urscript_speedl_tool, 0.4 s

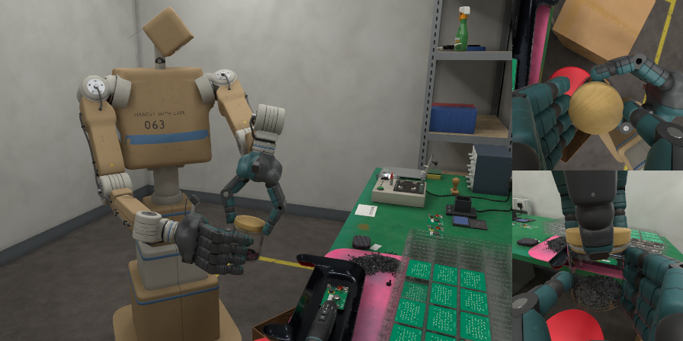R -42 506 1070, 97 16 -17, -15 -9 -98, 77, tips 0 -52 180, 43 50 184, 14 50 184, -14 50 184, -43 50 184. L -16 427 1077, -19 97 -18, -98 -17 14, 75, tips 0 50 180, 43 -51 184, 14 -51 184, -14 -51 184, -43 -51 184. Camera 623, 0 26 96, 100 0 0

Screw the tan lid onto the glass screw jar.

speedl(in_tool([0.006, 0.000, -0.001, 0.00, 0.00, 0.00]), a=5) # right
rq_move(154) # right
set_thumb([0.000, 0.000, 0.000]) # right
set_index([0.000, 0.000, 0.000]) # right
set_middle([0.000, 0.000, 0.000]) # right
set_ring([0.000, 0.000, 0.000]) # right
set_little([0.000, 0.000, 0.000]) # right
speedl(in_tool([-0.001, 0.000, 0.015, 0.00, 0.00, 0.00]), a=5) # left
rq_move(157) # left
set_thumb([0.000, 0.000, 0.000]) # left
set_index([0.000, 0.000, 0.000]) # left
set_middle([0.000, 0.000, 0.000]) # left
set_ring([0.000, 0.000, 0.000]) # left
set_little([0.000, 0.000, 0.000]) # left
